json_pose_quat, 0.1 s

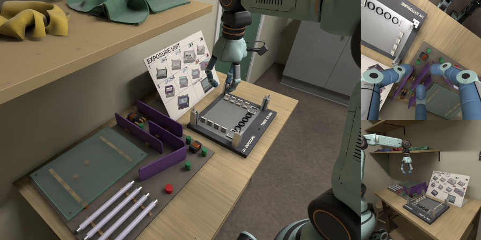R 367 -156 310, 0 0 -100, 0 100 0, 37, tips 0 -27 147, 23 13 146, -23 13 146. Base. Camera 116 413 690, 44 -61 -66, -80 -60 2
{"arm": {"position": [0.367, -0.156, 0.310], "rotation": [0.000, 0.000, 1.000, 0.000], "gripper": 0.037, "thumb": [0.000, -0.027, 0.147], "index": [0.023, 0.013, 0.146], "middle": [-0.023, 0.013, 0.146]}, "base": [0.000, 0.000, 0.000]}

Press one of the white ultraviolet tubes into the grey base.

{"arm": {"position": [0.368, -0.153, 0.309], "rotation": [0.000, 0.013, 1.000, 0.000], "gripper": 0.033, "thumb": [0.000, -0.024, 0.146], "index": [0.020, 0.012, 0.145], "middle": [-0.020, 0.012, 0.145]}}
